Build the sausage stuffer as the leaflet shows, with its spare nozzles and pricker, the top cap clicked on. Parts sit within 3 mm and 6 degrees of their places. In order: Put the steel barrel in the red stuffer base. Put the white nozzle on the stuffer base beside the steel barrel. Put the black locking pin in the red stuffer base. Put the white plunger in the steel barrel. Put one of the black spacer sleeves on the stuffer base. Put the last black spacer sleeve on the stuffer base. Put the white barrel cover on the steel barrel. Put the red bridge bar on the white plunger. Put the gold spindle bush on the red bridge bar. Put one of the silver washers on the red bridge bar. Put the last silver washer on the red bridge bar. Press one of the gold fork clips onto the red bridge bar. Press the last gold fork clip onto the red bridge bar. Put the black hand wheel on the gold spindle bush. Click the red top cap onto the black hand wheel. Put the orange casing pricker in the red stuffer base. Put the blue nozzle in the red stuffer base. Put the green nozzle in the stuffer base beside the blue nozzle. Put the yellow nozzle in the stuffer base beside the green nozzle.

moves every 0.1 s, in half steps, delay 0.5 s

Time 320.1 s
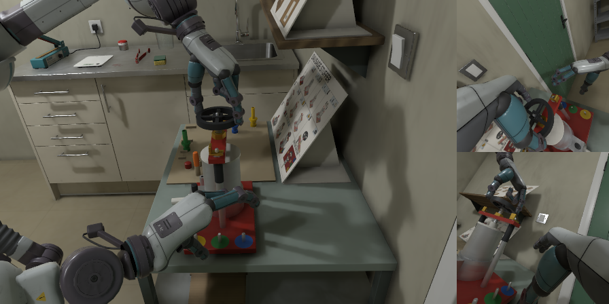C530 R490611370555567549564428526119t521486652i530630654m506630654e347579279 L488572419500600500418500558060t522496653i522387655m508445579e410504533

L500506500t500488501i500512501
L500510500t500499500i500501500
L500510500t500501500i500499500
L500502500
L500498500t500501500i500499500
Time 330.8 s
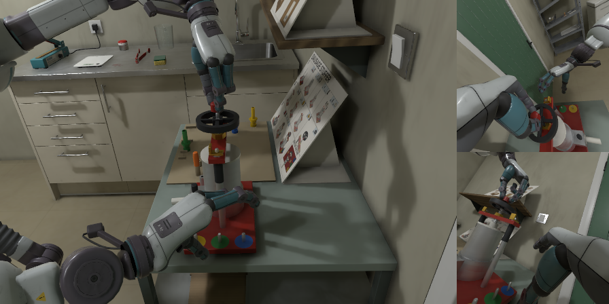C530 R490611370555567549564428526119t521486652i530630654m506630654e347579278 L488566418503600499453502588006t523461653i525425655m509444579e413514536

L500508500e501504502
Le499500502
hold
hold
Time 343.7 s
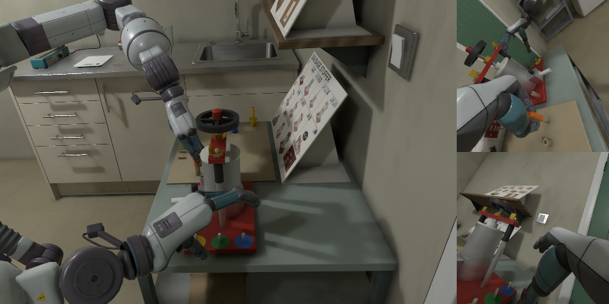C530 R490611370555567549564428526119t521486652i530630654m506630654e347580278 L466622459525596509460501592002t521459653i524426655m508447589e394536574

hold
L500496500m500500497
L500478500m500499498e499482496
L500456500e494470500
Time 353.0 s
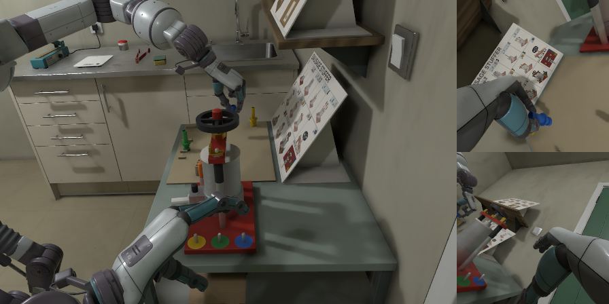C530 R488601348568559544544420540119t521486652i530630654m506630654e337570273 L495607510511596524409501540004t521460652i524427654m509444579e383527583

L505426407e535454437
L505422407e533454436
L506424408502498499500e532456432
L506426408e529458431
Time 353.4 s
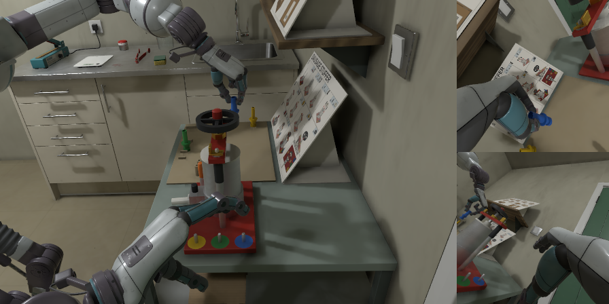C530 R488601348568559544544420540119t521486652i530630654m506630654e337570273 L496591491511596525408501539004t521460652i524427654m509444579e391518572

L505428407499498498500e528458427
L505430405e527460423
L504434401499498498500e526462419
L503444397e526466413
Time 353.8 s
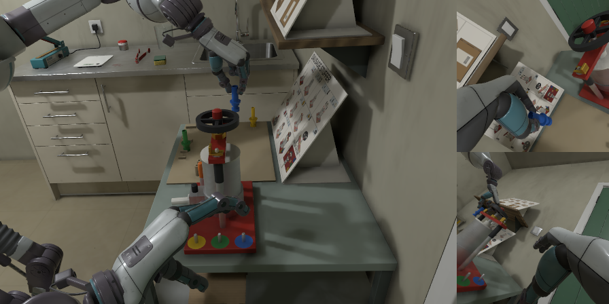C530 R488601348568559544544420540119t521486652i530630654m506630654e337570273 L498576472511596525407501537004t521460652i524427654m509444579e398509559

L503452391e525470409
L502464387e526476405
L499470385499500498500e523480403
L498480384e523488401
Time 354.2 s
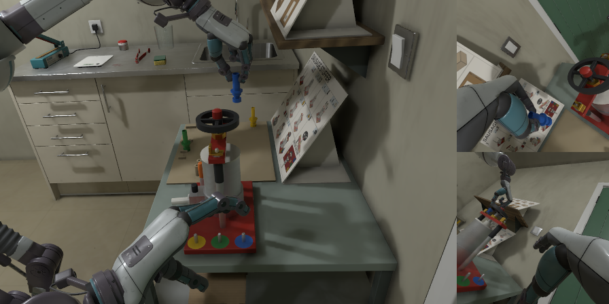C530 R488601348568559544544420540119t521486652i530630654m506630654e337570273 L499562453512596525407502536004t521460652i524427654m509444579e403501543

L498492384e522496399
L498506382e520502398
L497520384498500499500e520510398
L496540390e518520407
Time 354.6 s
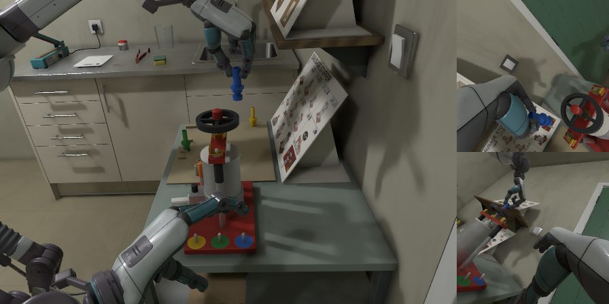C530 R488601348568559544544420540119t521486652i530630654m506630654e337570273 L499553430512596525407502536004t521460652i524427654m509444579e409496524

L497556401e518528415
L497580420e519536430
L498596438e518544449
L501610460498502499500e520550469
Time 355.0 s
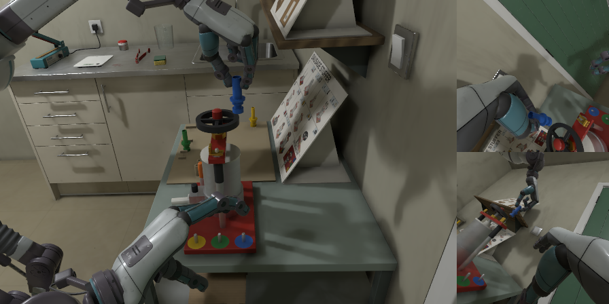C530 R488601348568559544544420540119t521486652i530630654m506630654e337570273 L499554406512596525407502535004t521460652i524427654m509444579e413496503

L503614474e521554479
L502618487e519554488
L501618496498500499500e520554490
L501614502e517554501
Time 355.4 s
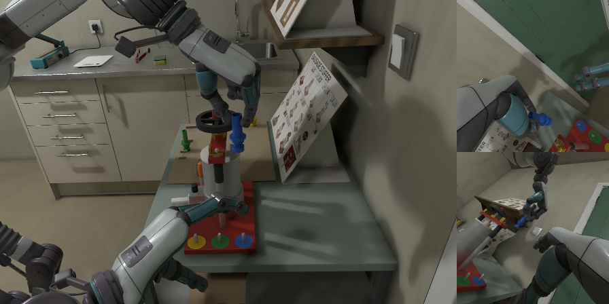C530 R488601348568559544544420540119t521486652i530630654m506630654e337570273 L499569388512596525407503535004t521460652i524427654m509444579e417503487

L500606506498502501500e516552504
L500586506e513544500
L501556504e506526500
L499530502
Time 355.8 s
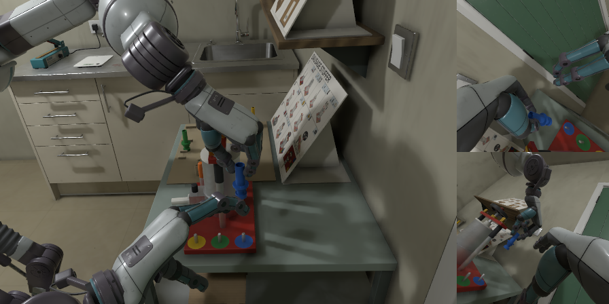C530 R488601348568559544544420540119t521486652i530630654m506630654e337570273 L499593385513596524407503536004t521460652i524427654m509444579e421514484

L498510501t503485496
hold
hold
hold
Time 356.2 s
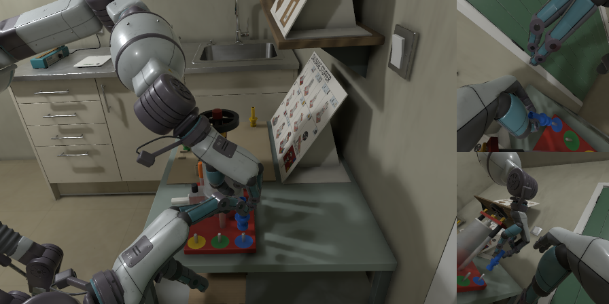C530 R488601348568559544544420540119t521486652i530630654m506630654e337570273 L499611386512597523407503537004t521460652i524427654m509444579e423523484

hold
hold
L502508501
L503518503502500499500
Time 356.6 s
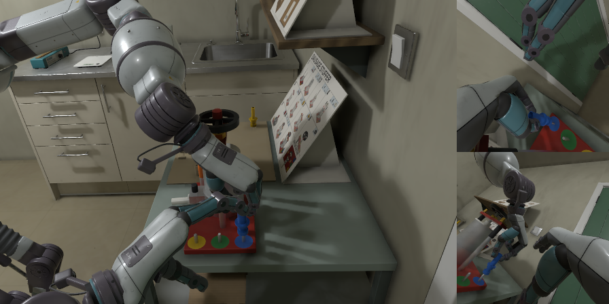C530 R488601348568559544544420540119t521486652i530630654m506630654e337570273 L499612386513597523407503537004t522460653i524427655m509444579e423524484

L503528503
L500530500
L500526500
L500520500
L500512500
hold
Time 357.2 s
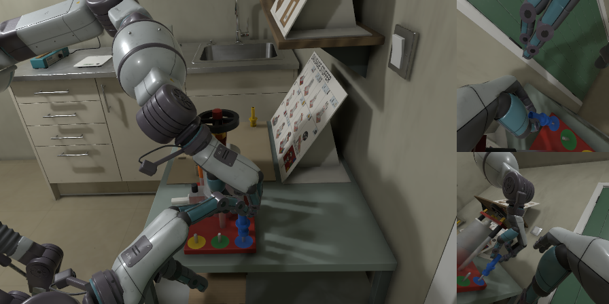C530 R488601348568559544544420540119t521486652i530630654m506630654e337570273 L499614386513596524407503537004t522460653i524427655m509444579e424526483

hold
hold
hold
L500502500t502489497i502511497
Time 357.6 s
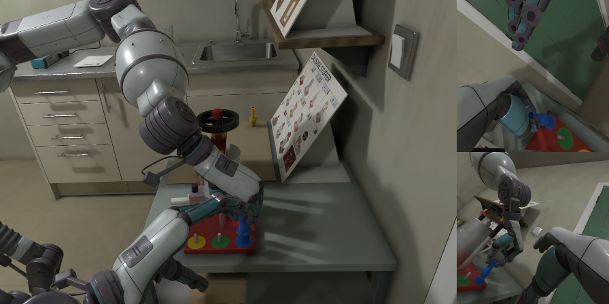C530 R488601348568559544544420540119t521486652i530630654m506630654e337570273 L499619386513596524407503537004t522460653i524427655m509444579e425528483

Lt501496499i501504499
Lt500501500i500500499
Li500500499
L500500500t500501500i500499500
L500494500t500501500i500499500e499492496
L499476496t500503500i499497500e496482499
L496460493t500508500i498492500m500502503e494474500
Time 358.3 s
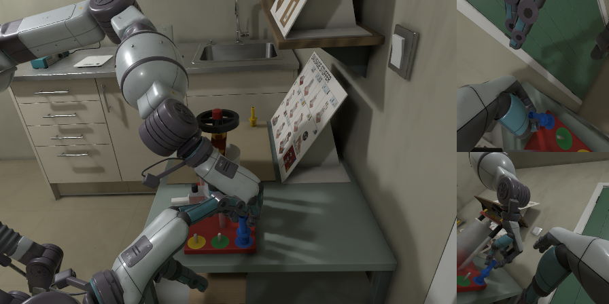C530 R488601348568559544544420540119t521486652i530630654m506630654e337570273 L499619386513596524407503537006t522461653i524426655m509444579e425528483

L484460494500502500500t500510500i498489500m500501504e494474508
L468468499502504499500t500510500i499489500m500501509e494472514
L440474508502508499500t500505500i499493500m500499506e492462529
L415474515501512498500m500500508e490454543
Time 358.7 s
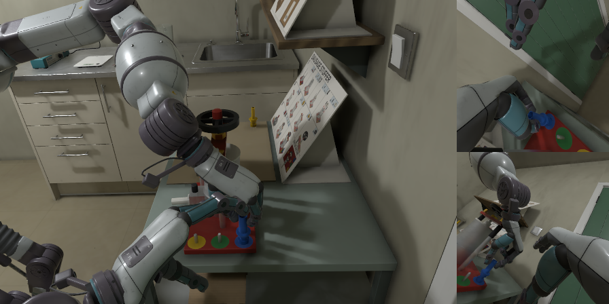C530 R488601348568559544544420540119t521486652i530630654m506630654e337570273 L499618386513596524407503537008t521463653i524424654m509444579e424527483

L400474528501514498500m500501505e487450554
L397480539504514499500m500501505e485454563
L406484555504514499500e484458572
L417490571504512501500e482464580
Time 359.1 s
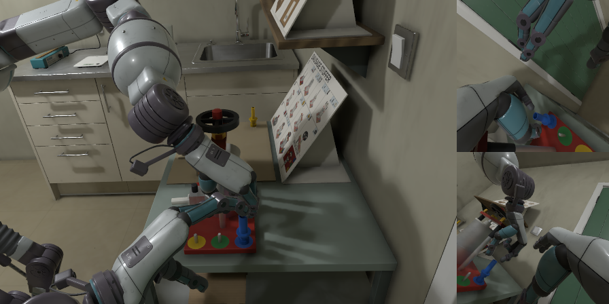C530 R488601348568559544544420540119t521486652i530630654m506630654e337570273 L493611385514596524408504539024t521473653i522412655m509445586e423521486

L435500588502510501500e480472594
L448502599502510501500e479482602
L461508606502508501500e476492609
L472510609502508501500e472496609
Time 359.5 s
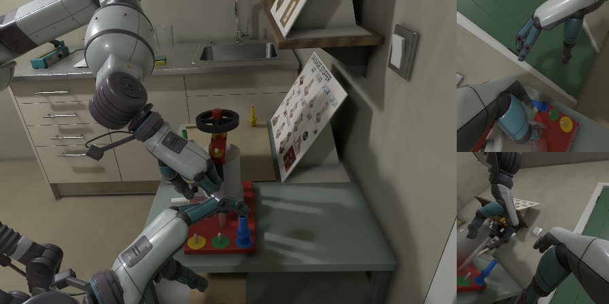C530 R488601348568559544543420540119t521486652i530630654m506630654e337570273 L473606393519595523413506549025t521474653i522411655m509446592e420511498

L479514613501506502500e466500610
L483510611501506502500e461502612
L486510613501508504500e455506614
L488506612502510506500e448514618
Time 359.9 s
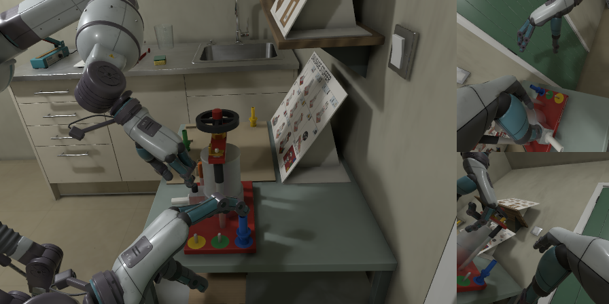C530 R488601348568559544544420540119t521486652i530630654m506630654e337570273 L461606412522595523417506555025t521474653i522411655m509446593e416507518

L490504614500508506500e443542630
L490504614499506504500
L493504615499506504500e428550622
L494502612501506504500e423550613
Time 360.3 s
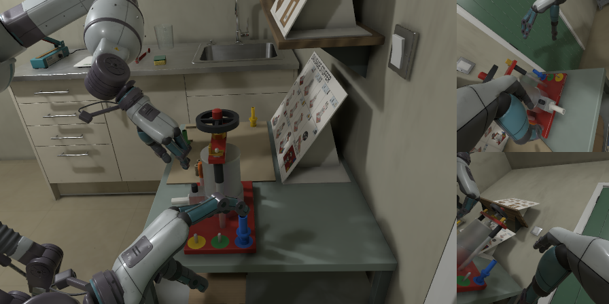C530 R488601348568559544544420540119t521486652i530630654m506630654e337570273 L457608434522595522420505559025t521474653i522411655m509446593e408508541

L492502613501504504500e418546602
L493502611499504504500e412544595
L493504611499504504500e408552590
L495504608501504504500e409544579
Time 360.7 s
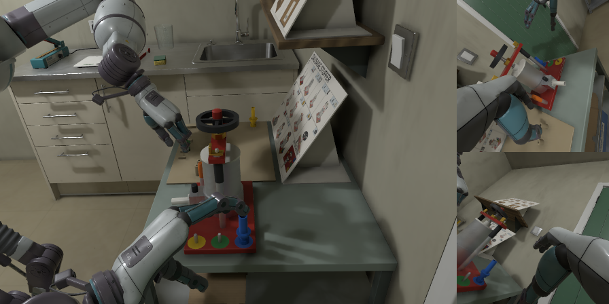C530 R488601348568559544544420540119t521486652i530630654m506630654e337570273 L455609457521596520423503564025t521474653i522411655m509446593e395516567

L495506593e424532558
L497508572501502502500e439518541
L499516540e467512522
L503522518501500502500e492510507
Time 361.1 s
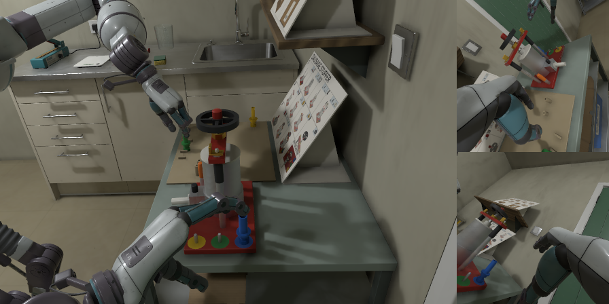C530 R488601348568559544544420540119t521486652i530630654m506630654e337570273 L453610480519596519425502567025t521474653i522411655m509446593e376527588

L503518503
hold
hold
hold
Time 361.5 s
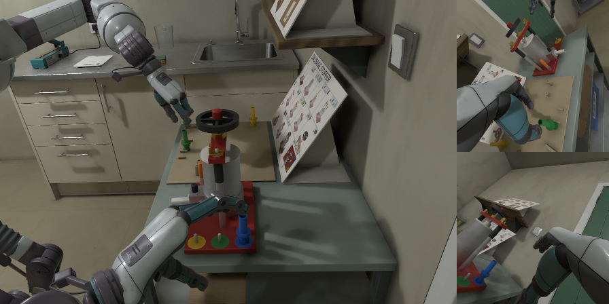C530 R488601348568559544544420541119t521486652i530630654m506630654e337570273 L452611495518597518427501568025t521474653i522411655m509446593e364532597

hold
hold
L502526499i500501500
L502548501500502500500t500496500i500505500
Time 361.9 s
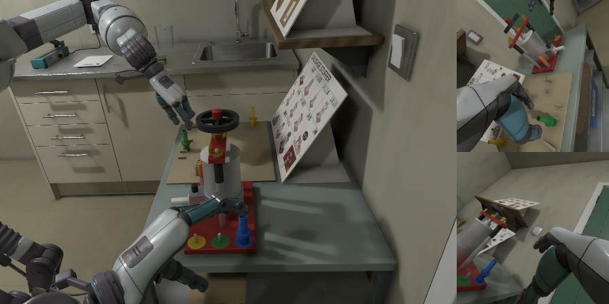C530 R488601348568559544544420540119t521486652i530630654m506630654e337570273 L453614496518597519427500568025t521474653i522411655m509446593e364533597

L503550503
L503530503i501505500
L500514500t500497500i501505500
Li501505500
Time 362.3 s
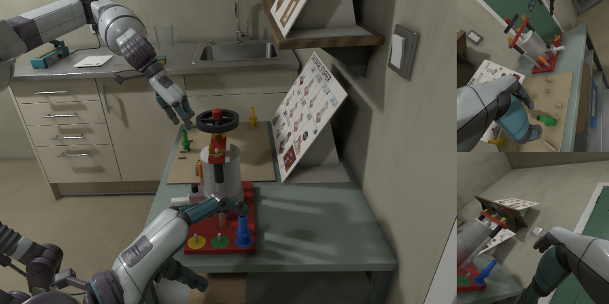C530 R488601348568559544544420540119t521486652i530630654m506630654e337570273 L453615496518597519426500568025t521474653i522411655m509446593e364533597

Lt500497500i500504500
Lt500497500i500504500
Li500504500
Lt500497500i501505500
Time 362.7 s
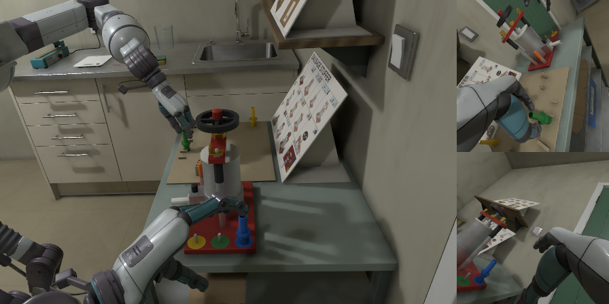C530 R488601348568559544544420540119t521486652i530630654m506630654e337570273 L453623496518597519427500568018t521470653i523416655m509446593e366536596

Lt500497500i501505500
Lt500497500i501505500
Lt499497500i500505500
Lt500497500
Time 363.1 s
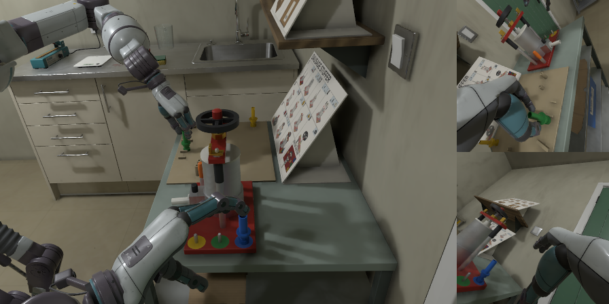C530 R488601348568559544544420540119t521486652i530630654m506630654e337570273 L453623496518597519427500568012t522466653i523422655m509446593e366536596

Lt500496500
Lt500498500i500503499
L500498500t500494499i501508498m500500497
L501486496t501493498i502510497m500501496
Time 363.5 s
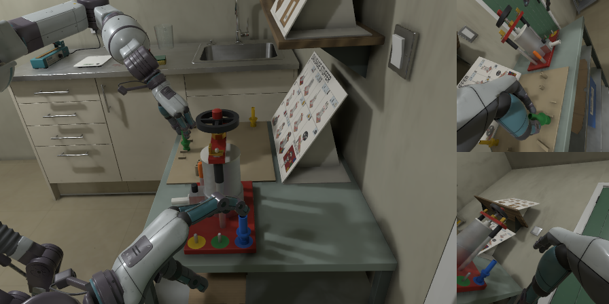C530 R488601348568559544544420540119t521486652i530630654m506630654e337570273 L453623496518597519427500568006t522463653i524428655m509446593e366536597

L500472487t501492498e505480494
L502464460t502490497i502510497m500500496
L502462430502500501500t501489498m500500496
L505460405m500500496e575460442
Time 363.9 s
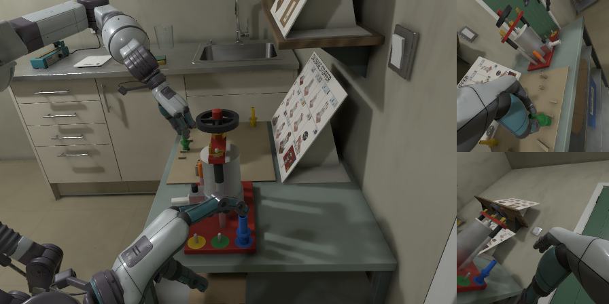C530 R488601348568559544544420540119t521486652i530630654m506630654e337570273 L453622496518597519427500568004t521462653i524429655m509446592e366536597

L506460394503500503500i501511496m500500496e583456429
L508460387t502489497m500500496e585456420
L505464386501500502500m500500496e581458415
L505470386501500502500m500499497e577462410
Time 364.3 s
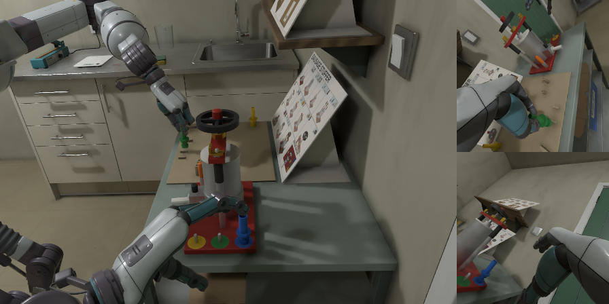C530 R488601348568559544544420541119t521486652i530630654m506630654e337570273 L453616489518597519427500568002t521461653i525430655m509446587e371532593

L507472385502500501500m500499498e575462402
L505482384502500501500e573470395
L506488381501500502500m500499498e567476396
L504498382501500502500e563484391
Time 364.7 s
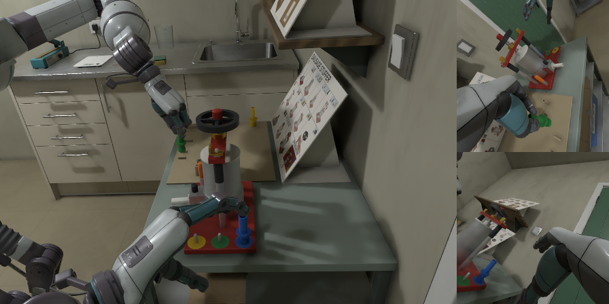C530 R488601348568559544544420540119t521486652i530630654m506630654e337570273 L455608467516597521427497568002t521461653i524430655m509446582e388523577

L507498383e558490389
L507502383500500500500e552494388
L513502383500498500500i502512496e546498390
L524502386t502488497i502513496e542506389
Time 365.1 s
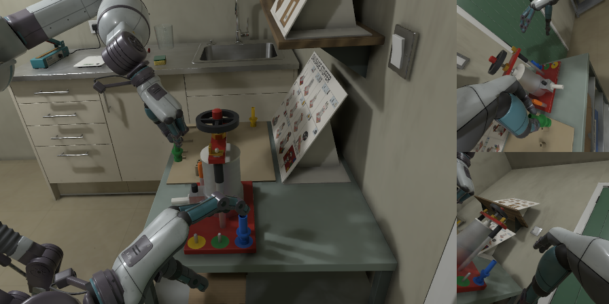C530 R488601348568559544544420540119t521486652i530630654m506630654e337570273 L456604443514596522427495568002t521461653i524430655m509445580e403516556

L538504390t502487496e537514393
L556508400498500501500t503485496i503515495e530516399
L571508410t503484495i503516494
L583510421498498499500
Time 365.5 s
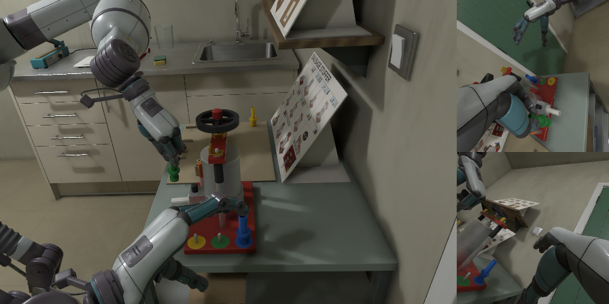C530 R488601348568559544544420540119t521486652i530630654m506630654e337570273 L458604419513596523426494567003t521461653i524431655m509444578e414514533

L588514430e518530420
L580514447
L564512464
L537522485
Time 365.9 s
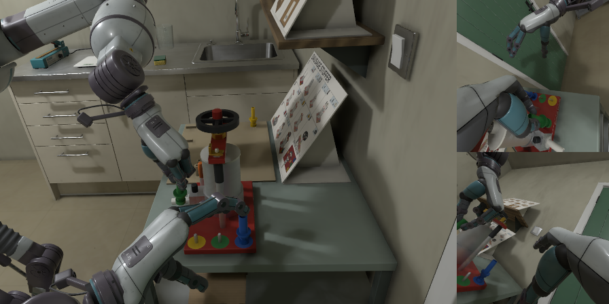C530 R488601348568559544544420540119t521486652i530630654m506630654e337570273 L468605398512596524426493567002t521460653i525431655m509444578e421517511

L516528497
L503522503
hold
hold
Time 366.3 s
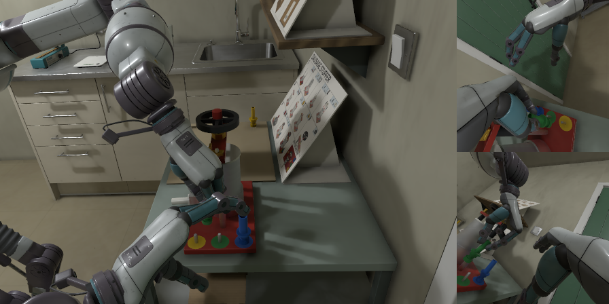C530 R488601348568559544544420540119t521486652i530630654m506630654e337570273 L484608386511597523425493566002t521460653i525431655m509444578e424524497

hold
hold
hold
L500500500497500497500
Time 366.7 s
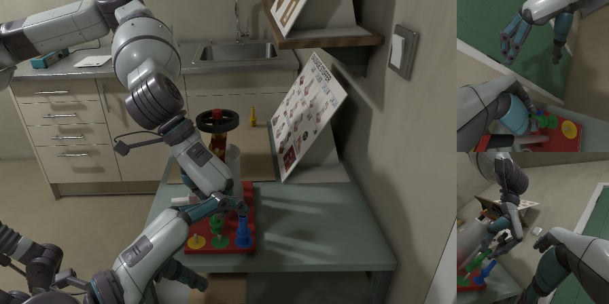C530 R488601348568559544544420540119t521486652i530630654m506630654e337570273 L486612385512597523425494566002t521460653i525431655m509444578e425527496

L498500501494500495500
L498502501494500493500
L499502502494500493500
L499502502493500492500e499496511
L500502500493500492500
L500504500494500493500
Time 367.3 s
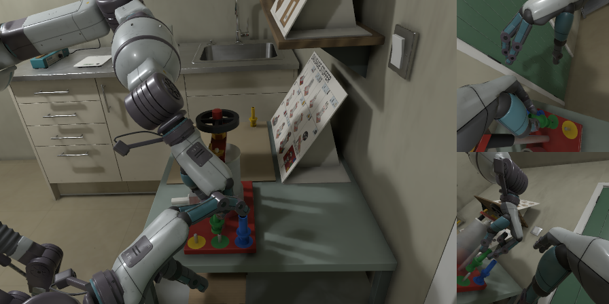C530 R488601348568559544544420540119t521486652i530630654m506630654e337570273 L486612385514597522425496566002t521460653i525431655m509444578e425527497

L498510501494500495500
L500520500t504485496
L500528500
L500530500
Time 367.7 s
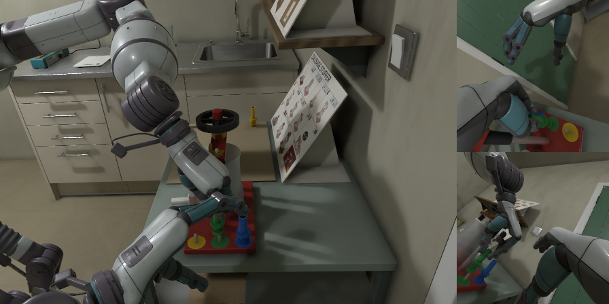C530 R488601348568559544544420540119t521486652i530630654m506630654e337570273 L486612385519597517425503566002t521460653i525431655m509444578e424527500

L500524500
L500514500
Lt503487496i502513495
Lt502492498i500508497
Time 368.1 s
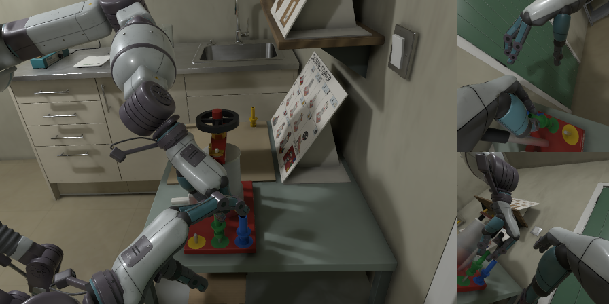C530 R488601348568559544544420540119t521486652i530630654m506630654e337570273 L486615385521597514425507566002t522460653i525431655m509444578e425530501

Lt502493498i500506498
Lt501495499i500505499
L500502500t500498500i501502500
Lt500501500i501501500
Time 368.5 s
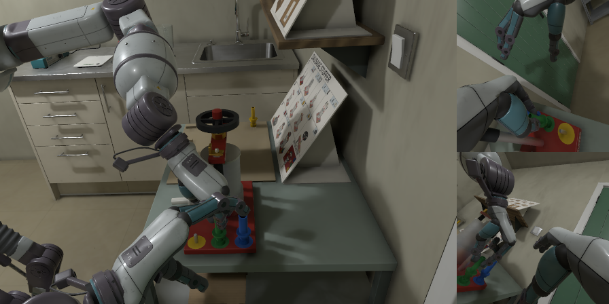C530 R488601348568559544544420540119t521486652i530630654m506630654e337570273 L486619385521597514425507566002t522460653i525431655m509444578e425532501

Li501500499
Lt500501500
L500500500t500501500i500499500
L500492500t500503500i499497500
